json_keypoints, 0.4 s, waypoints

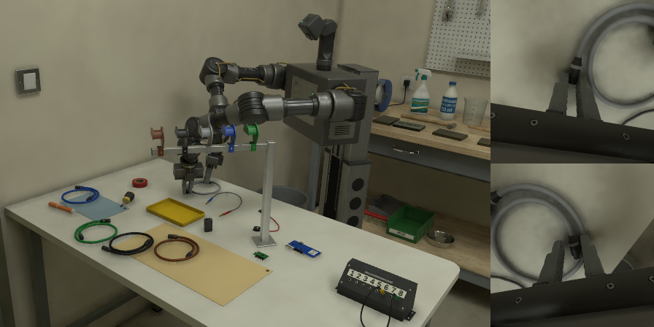R 518 -68 22, 20 -6 -98, -30 -95 0, 24. L 625 13 16, -2 -24 -97, -100 8 0, 12. Base. Camera 1101 1761 807, -36 -87 -35, -93 36 5
{"right": {"points": [494.6, -60.0, 139.4, 525.1, -46.7, 22.1, 511.7, -88.8, 22.1]}, "left": {"points": [627.9, 42.1, 132.6, 609.1, 14.5, 16.2, 641.4, 11.8, 16.1]}, "base": [0.0, 0.0, 0.000]}

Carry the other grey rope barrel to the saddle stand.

{"right": {"points": [498.6, -44.8, 138.6, 529.2, -31.5, 21.2, 515.7, -73.6, 21.3]}, "left": {"points": [627.6, 42.2, 132.4, 615.2, 14.0, 16.0, 635.1, 12.4, 16.0]}}
